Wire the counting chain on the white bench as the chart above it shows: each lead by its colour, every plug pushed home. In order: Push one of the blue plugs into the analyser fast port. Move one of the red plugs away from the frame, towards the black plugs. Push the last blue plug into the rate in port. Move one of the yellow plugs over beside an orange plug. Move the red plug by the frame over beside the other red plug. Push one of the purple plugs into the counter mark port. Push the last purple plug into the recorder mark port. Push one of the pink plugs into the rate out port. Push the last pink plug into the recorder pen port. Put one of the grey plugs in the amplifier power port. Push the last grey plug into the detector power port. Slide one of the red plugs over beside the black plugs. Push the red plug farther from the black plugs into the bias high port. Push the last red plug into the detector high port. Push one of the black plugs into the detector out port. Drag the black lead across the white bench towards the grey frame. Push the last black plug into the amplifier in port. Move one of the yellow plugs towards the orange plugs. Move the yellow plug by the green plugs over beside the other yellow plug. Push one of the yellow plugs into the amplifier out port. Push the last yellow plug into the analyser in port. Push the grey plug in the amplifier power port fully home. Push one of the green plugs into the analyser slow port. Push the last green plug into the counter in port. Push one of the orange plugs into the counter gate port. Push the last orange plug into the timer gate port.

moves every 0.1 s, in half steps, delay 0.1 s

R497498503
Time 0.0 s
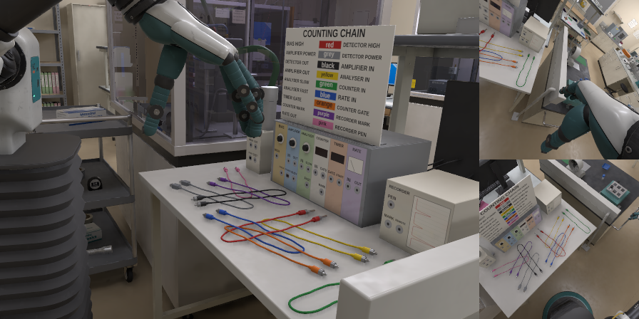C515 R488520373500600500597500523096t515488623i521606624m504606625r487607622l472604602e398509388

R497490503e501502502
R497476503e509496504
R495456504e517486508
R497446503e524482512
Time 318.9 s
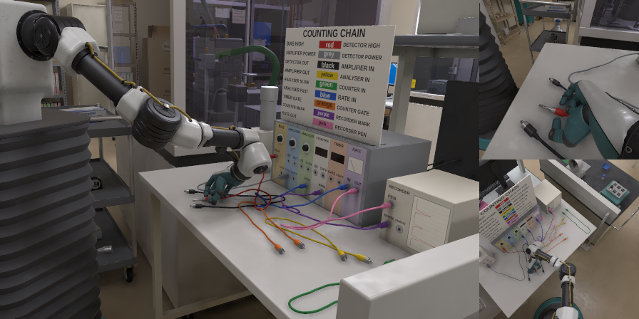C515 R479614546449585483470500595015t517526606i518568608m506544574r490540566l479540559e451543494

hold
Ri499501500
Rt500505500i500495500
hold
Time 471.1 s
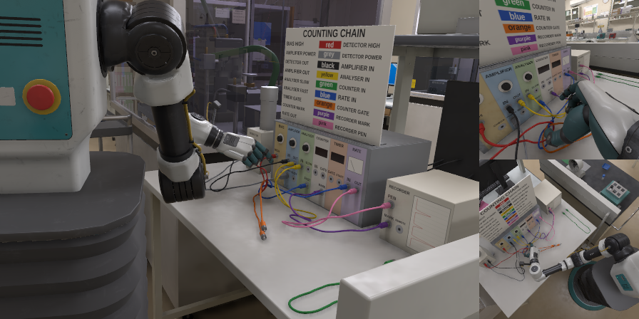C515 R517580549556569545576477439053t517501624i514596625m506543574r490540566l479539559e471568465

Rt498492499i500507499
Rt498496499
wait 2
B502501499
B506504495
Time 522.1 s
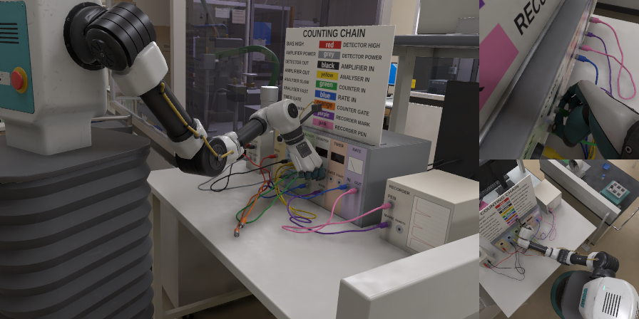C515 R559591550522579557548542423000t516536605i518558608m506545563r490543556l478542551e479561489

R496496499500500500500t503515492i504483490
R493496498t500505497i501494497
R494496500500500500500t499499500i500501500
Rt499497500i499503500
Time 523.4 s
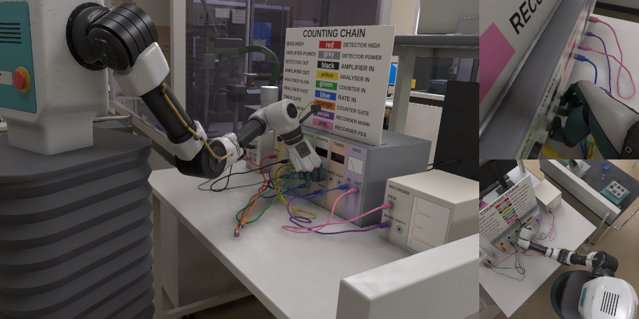C515 R559591549522579558548543423013t517527607i517567607m506544573r490541564l478540558e479562488

Rr500500502l500500501
R498494499r500499501
R494492495
R491486490t500499500i500501500
R484480482
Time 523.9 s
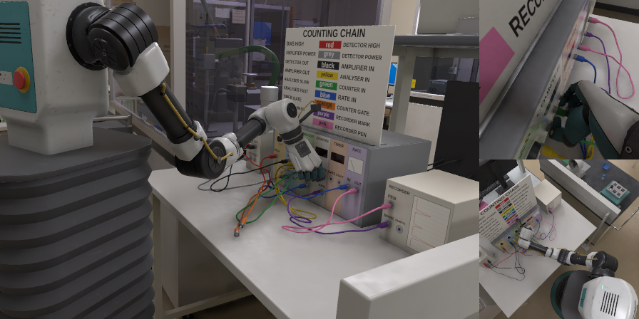C515 R558590549522579557548543423012t517527607i517566607m506543574r490540566l478540559e479562487

R476470474500498500500l501499501
R467464464498496501500
R462464461499488502500t500499500i500502500
R460468462497476503500
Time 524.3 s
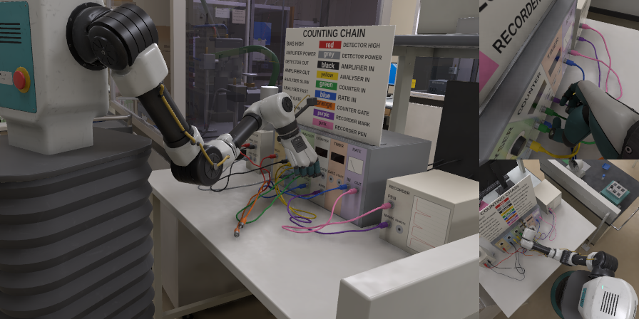C515 R553585543520579558550542424014t517527607i517567608m506544574r490540566l479539560e477565484

R462474469495464504500t500499500
R465482479493452504500
R468488484493444504500
R466490485492440502500
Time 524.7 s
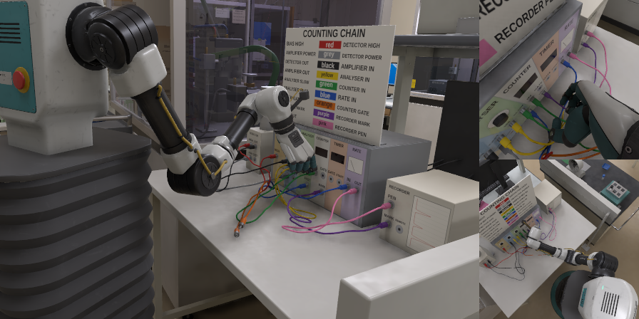C515 R546581538502582558567541439015t517526607i517569608m506544574r490540566l479539560e476568476

R464490483492438502500
R462492484494438500500
R464492483495438497500
R464492485495438497500
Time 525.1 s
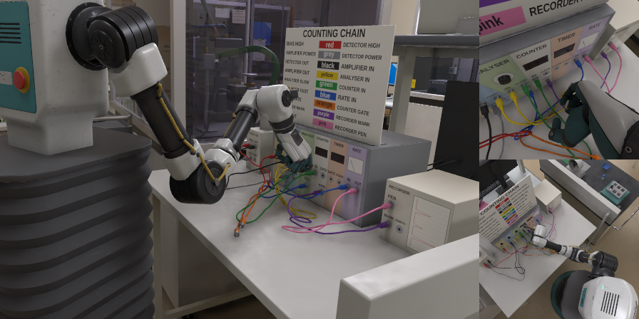C515 R538580534478584549587539471015t517526607i517569608m506544574r490540566l479539560e479570466

R465492487495438497500
R468492489495436497500
R470492490494436495500
R474492489494438495500
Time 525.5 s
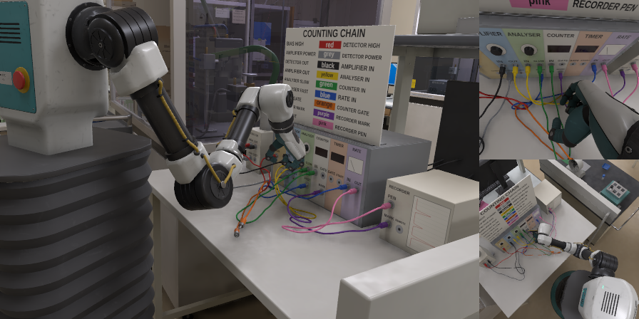C515 R531579531462587532592537510015t517526607i517569608m506544574r490540566l479539560e483569457

R474492489497438497500
R474492491498438499500
R476492490498438499500
R476492488499440498500
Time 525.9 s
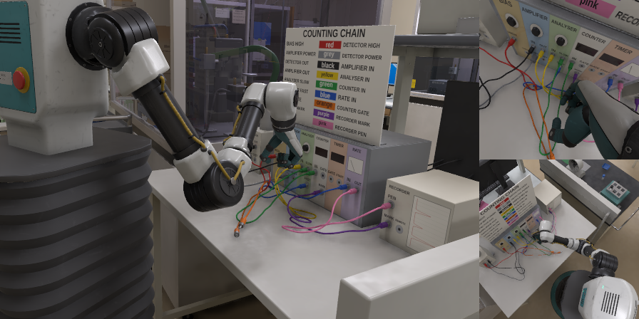C515 R525578528454588511580536548015t517526607i517569608m506544574r490540566l479539560e488567452

R478492488499442498500
R478492488501448498500
R483492490502458499500
R486494494502470499500
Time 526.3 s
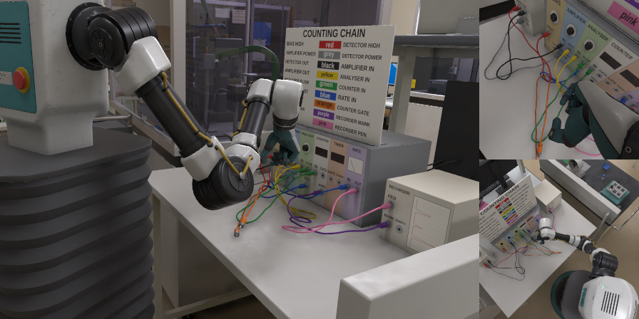C515 R521577524455589493557534575015t517526607i517569608m506544574r490540566l479539560e493564448

R491496496500484500500
R496496499500494500500
hold
R498498501
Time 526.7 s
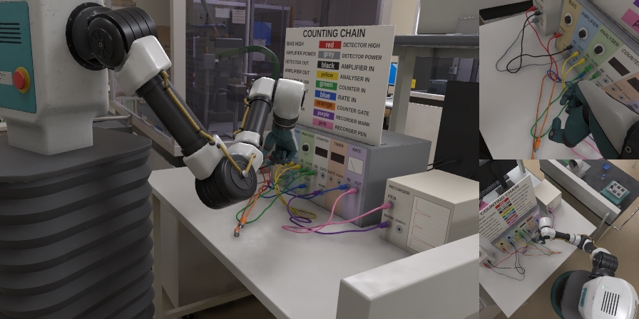C515 R520577524456589489548534581015t517526607i517569608m506544574r490540566l479539560e494563447

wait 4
R497498503
hold
hold
hold
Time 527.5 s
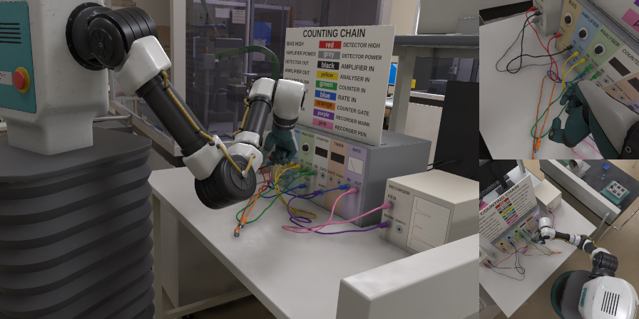C515 R520577524456589489548534581015t517526607i517569608m506544574r490540566l479539560e494563448

B498499503
B492496513
B484492526
B475487540
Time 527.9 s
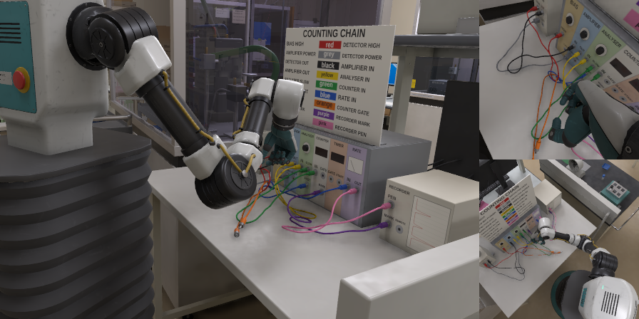C515 R519577525456589488547534581015t517526607i517569608m506544574r490540566l479539560e494563447

R498494492 B468483552
B463480562
B459477568
B456475572
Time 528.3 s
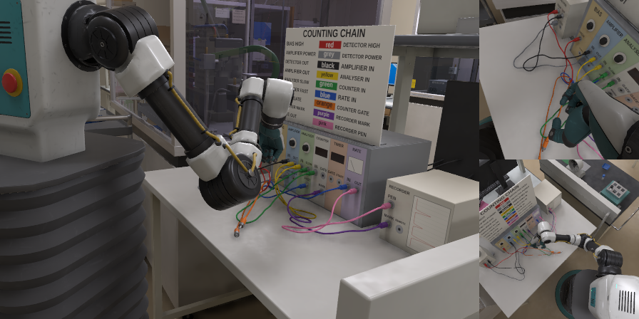C515 R510577526458589482535534587015t517526607i517569608m506544574r490540566l479539560e497562445

B455475574
B457476572
B460477568
B465480559
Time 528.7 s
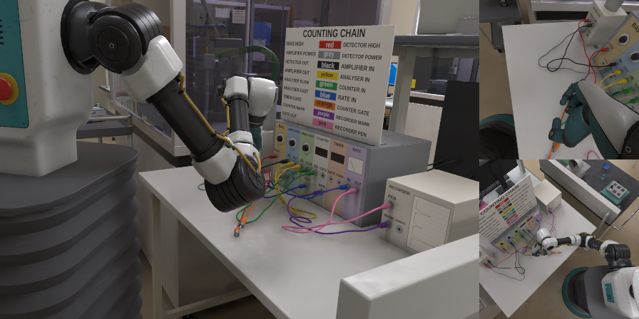C515 R495577525463589473515534593015t517526607i517569608m506544574r490540566l479539560e500563445

B470484550
B477489537
B485493523
B494497510
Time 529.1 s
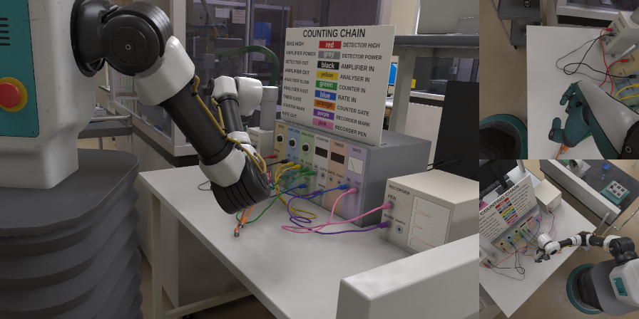C515 R486577523467589468501534594015t517526607i517569608m506544574r490540566l479539560e501563445

hold
hold
hold
hold
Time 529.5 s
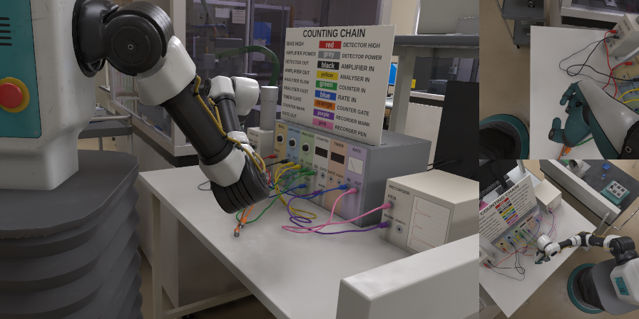C515 R484577524468589467499534594015t517526607i517569608m506544574r490540566l479539560e501563445

hold
hold
hold
hold
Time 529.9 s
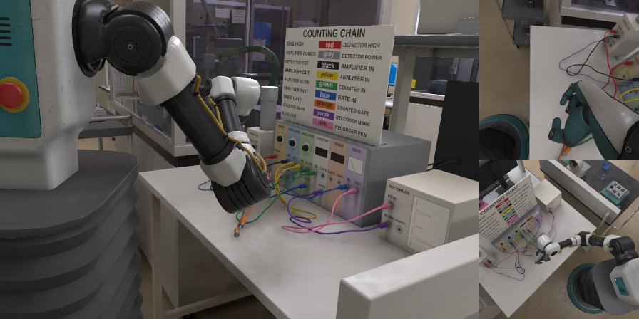C515 R484577523468589468500534594015t517526607i517569608m506544574r490540566l479539560e502563445

R504502499498494501500
R512508497499484502500
R525516493497472505500
R538522489496462509500
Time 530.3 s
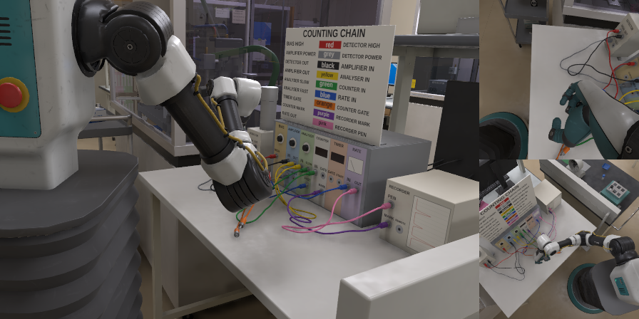C515 R486578523469588465495535594015t517526607i517569608m506544574r490540566l479539560e503562445

R552524485498452513500
R561522482501446518500
R566518477504444522500
R567516472507446525500
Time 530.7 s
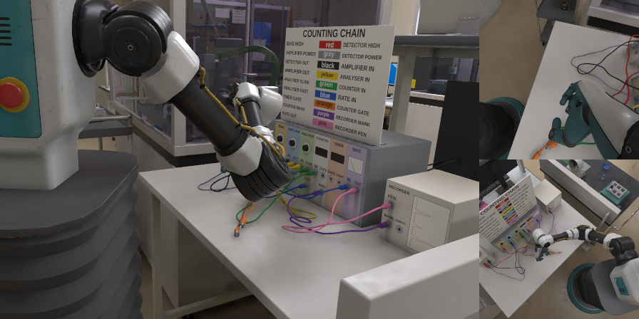C515 R496583520474585455462534586015t517526607i517569608m506544574r490540566l479539560e512555444

R565518466510450528500
R563520465515454529500
R554524463519462528500
R541524469517470524500
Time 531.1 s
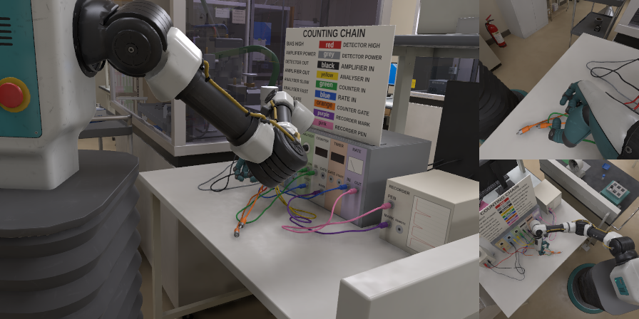C515 R510588514475584451429518568015t517526607i517569608m506544574r490540566l479539560e519548446

R528520475514480519500
R516512483510486512500
R505504490506494505500
hold
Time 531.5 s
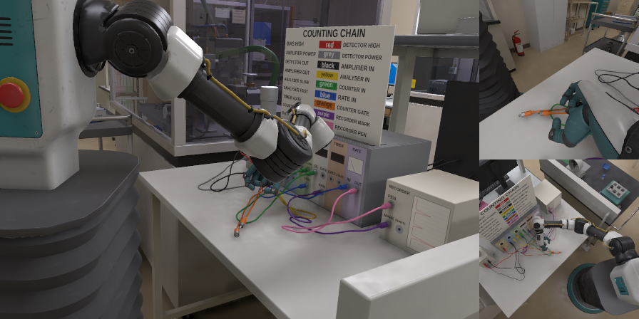C515 R516592509470585456418501557015t517526607i517569608m506544574r490540566l479539560e520546446

hold
hold
R494500493505500494500
R485504490512500490500
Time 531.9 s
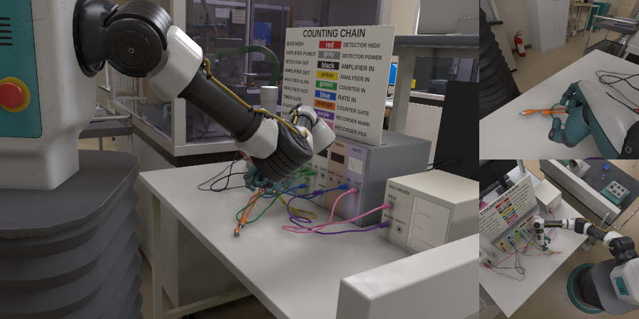C515 R516593509470585456417500556015t517526607i517569608m506544574r490540566l479539560e520546446

R470508482521500486500
R455510475526500482500
R453518474525500485500
R458530479519500488500
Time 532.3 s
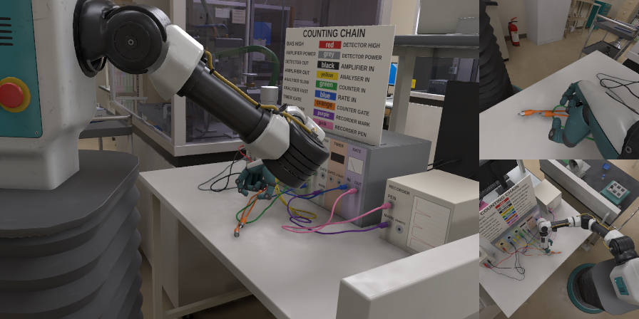C515 R511596505481593469417501556015t517526607i517569608m506544574r490540566l479539560e525544434

R474550489511500495500
R489564497
R498560501
R498546501
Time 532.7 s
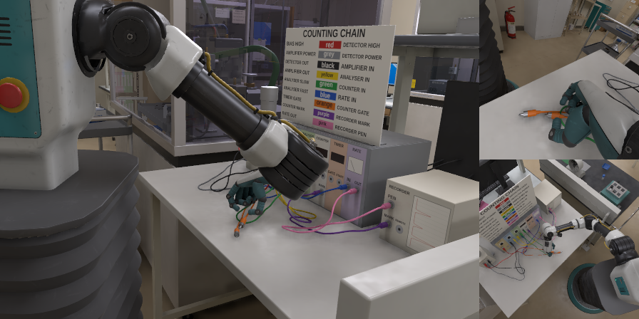C515 R507607504484596475417500556015t517526607i517569608m506544574r490540566l479539560e524547427

R498530499
R498518499
hold
R498500499
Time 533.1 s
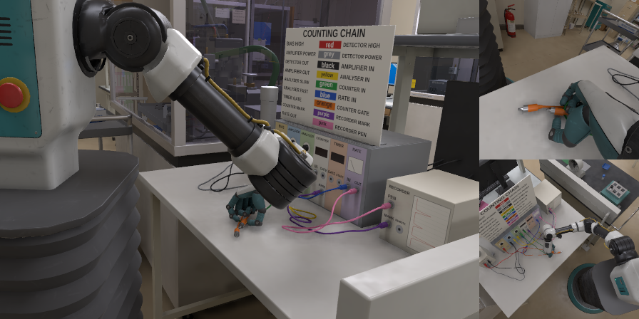C515 R507613504484595475417500556015t517526607i517569608m506544574r490540566l479539560e519552428

hold
Rt500505500i500495500
hold
Ri500495500
Ri500495500
